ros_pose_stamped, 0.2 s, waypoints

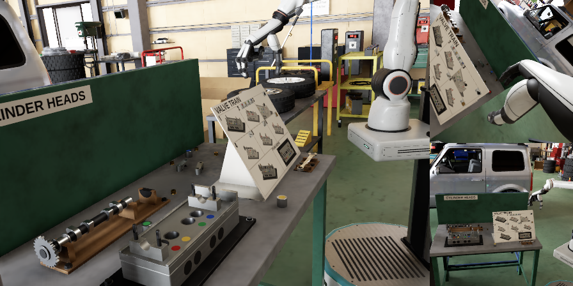R 567 30 306, -1 1 -100, 100 5 -1, 100, tips 22 5 177, 33 128 178, 9 126 178, -14 57 94, -30 55 85. Base. Camera 756 1453 476, 0 -96 -29, -100 2 -6
pose: {position: {x: 0.5666, y: 0.0304, z: 0.3055}, orientation: {x: -0.688, y: -0.726, z: 0.000, w: 0.005}}
gripper: {position: 0.1005}
thumb: {thumb_x: 0.0216, thumb_y: 0.0049, thumb_z: 0.1766}
index: {index_x: 0.0334, index_y: 0.1276, index_z: 0.1780}
middle: {middle_x: 0.0086, middle_y: 0.1258, middle_z: 0.1779}
ring: {ring_x: -0.0142, ring_y: 0.0567, ring_z: 0.0937}
little: {little_x: -0.0303, little_y: 0.0550, little_z: 0.0852}
base: {forward: 0.0000, left: 0.0000, turn_left: 0.000}

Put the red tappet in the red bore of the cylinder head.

pose: {position: {x: 0.5858, y: 0.0248, z: 0.2896}, orientation: {x: -0.670, y: -0.742, z: -0.005, w: 0.004}}
gripper: {position: 0.0798}
thumb: {thumb_x: 0.0216, thumb_y: 0.0166, thumb_z: 0.1767}
index: {index_x: 0.0334, index_y: 0.1151, index_z: 0.1780}
middle: {middle_x: 0.0086, middle_y: 0.1138, middle_z: 0.1779}
ring: {ring_x: -0.0142, ring_y: 0.0568, ring_z: 0.0945}
little: {little_x: -0.0298, little_y: 0.0550, little_z: 0.0849}
